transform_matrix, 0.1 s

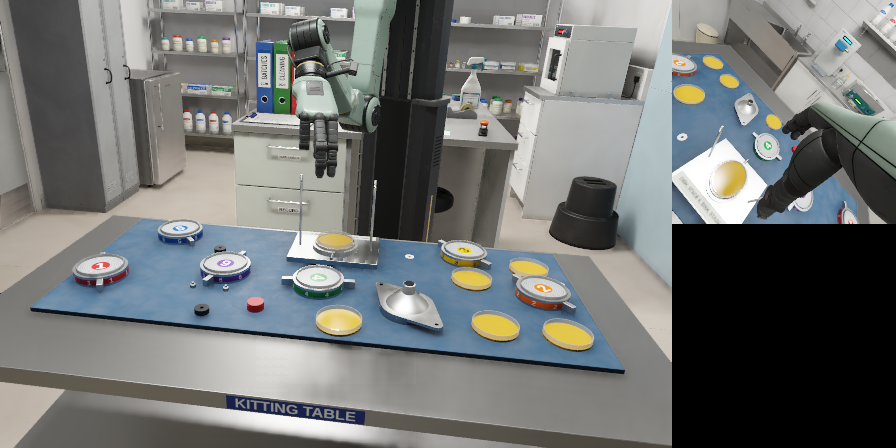R 501 157 229, 1 0 -100, 71 70 1, 112, tips 20 -10 149, 31 122 150, 8 122 150, -14 48 79. Base. Camera 1317 778 510, -75 -53 -38, -59 81 4
matrix: -0.704 0.710 0.010 0.501 0.711 0.704 0.001 0.157 -0.006 0.008 -1.000 0.229; gripper: 0.112; thumb: 0.020 -0.010 0.149; index: 0.031 0.122 0.150; middle: 0.008 0.122 0.150; ring: -0.014 0.048 0.079
base: 0.000 0.000 0.000

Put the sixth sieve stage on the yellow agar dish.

matrix: -0.796 0.606 0.002 0.545 0.606 0.796 -0.001 0.134 -0.002 0.000 -1.000 0.236
base: 0.000 0.000 -0.001
